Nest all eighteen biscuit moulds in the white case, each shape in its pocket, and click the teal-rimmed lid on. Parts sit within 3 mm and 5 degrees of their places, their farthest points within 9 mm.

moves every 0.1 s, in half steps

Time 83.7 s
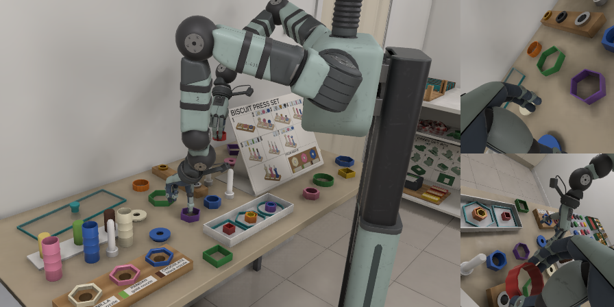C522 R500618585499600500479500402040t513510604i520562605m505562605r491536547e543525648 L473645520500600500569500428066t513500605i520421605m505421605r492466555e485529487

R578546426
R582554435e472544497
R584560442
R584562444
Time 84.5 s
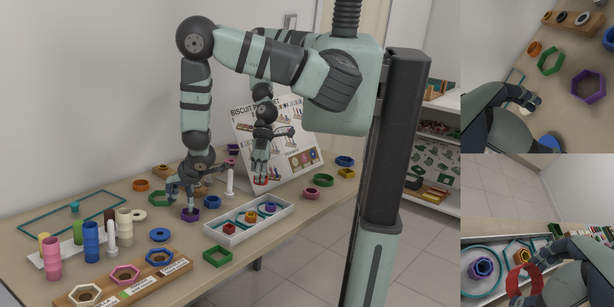C522 R533643560499600500479500402040t513510604i520562605m505562605r491536547e528550642 L473645520500600500569500428066t513500605i520421605m505421605r492466555e485529487

R556562461
R538550475
R520532487
R507516496e508520502
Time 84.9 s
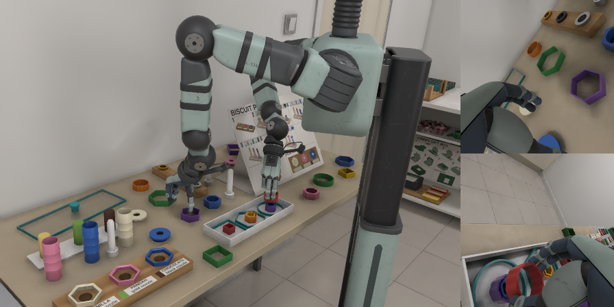C522 R540652556499600500479500402040t513510604i520562605m505562605r491536547e527565638 L473645520500600500569500428066t513500605i520421605m505421605r492466555e485529487

R502504499e507508504
Re503500505
hold
R502502501499500502500
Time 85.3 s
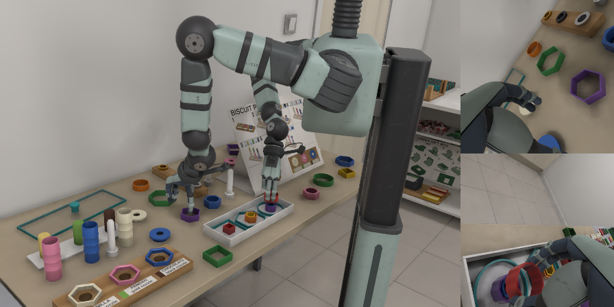C522 R540653556498600500479500402040t513510604i520562605m505562605r491536547e528566638 L473645520500600500569500428066t513500605i520421605m505421605r492466555e486529487

R505508503499498504500
R507514506501498504500
R503518503
R502522501
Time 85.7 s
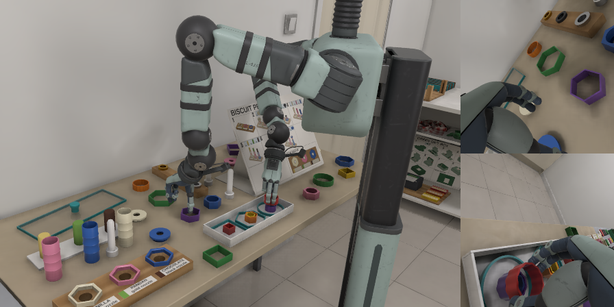C522 R540656557496600500480499402040t513510604i520562605m505562605r491536547e529569639 L473645520500600500569500428066t513500605i520421605m505421605r492466555e486529487

R501522498
R502522499
R502520499
R502516499
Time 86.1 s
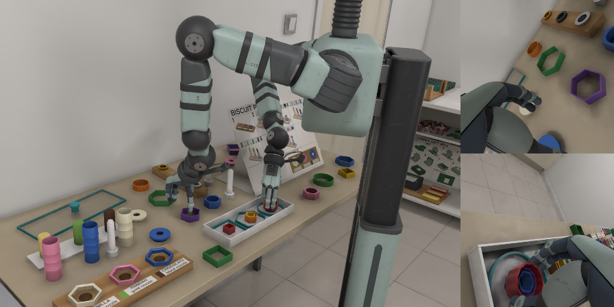C522 R540661556496600500480499402040t513510604i520562605m505562605r491536547e530572638 L473645520500600500569500428066t513500605i520421605m505421605r492466555e486529487

R502510499
R500506500
hold
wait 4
R502500501
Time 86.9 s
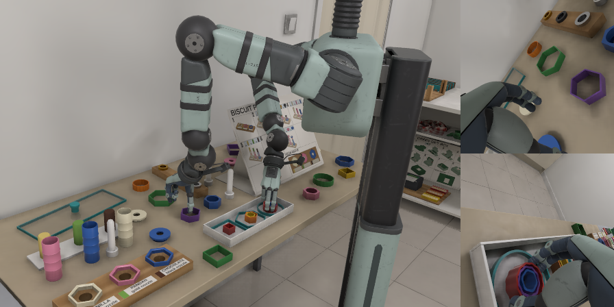C522 R540662557496600500480499402040t513510604i520562605m505562605r491536547e530573637 L473645520500600500569500428066t513500605i520421605m505421605r492466555e486529487

hold
hold
R502500499
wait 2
R504498499
hold
R504500499t501508500i499497500m500495499
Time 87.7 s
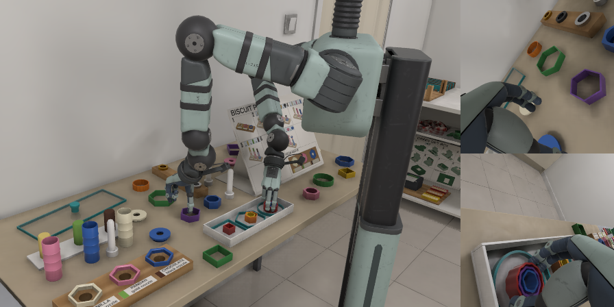C522 R541662557496600500480499402040t513510604i520562605m505562605r491536547e530573637 L473645520500600500569500428066t513500605i520421605m505421605r492466555e486529487

hold
hold
R502498499
Rt500506500i500498500m500497499
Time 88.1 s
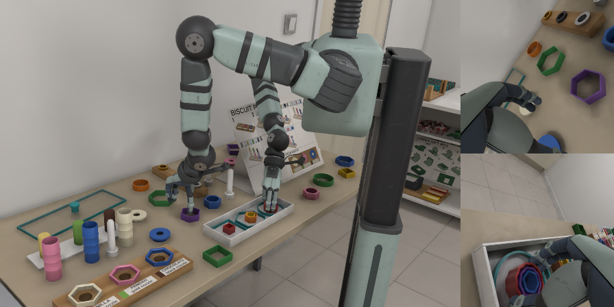C522 R541662556496600500480499402040t513510605i520562605m505562605r491536547e530573637 L473645520500600500569500428066t513500605i520421605m505421605r492466555e486529487

Rt500502500i500499500m500499500
Rt500499500i500501500m500501500
R500500500500498500500
Rt500499500i500501500m500501500
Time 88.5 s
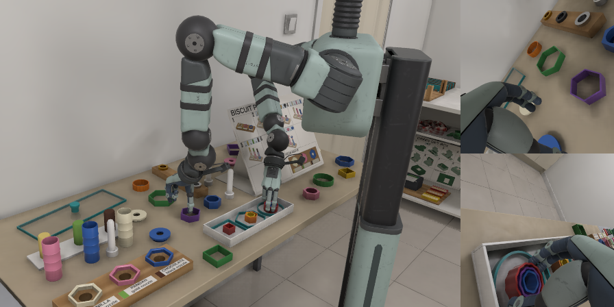C522 R541662556496600500481499402043t513508605i520563605m505564605r491536547e530573637 L473645520500600500569500428066t513500605i520421605m505421605r492466555e486529487

Rt500499500i500501500m500501500
Rt500497500i500503500m500503500
R502498499t500494500i500509500m500508500r500499502
Rt500495500i500509500m500509500r500499504
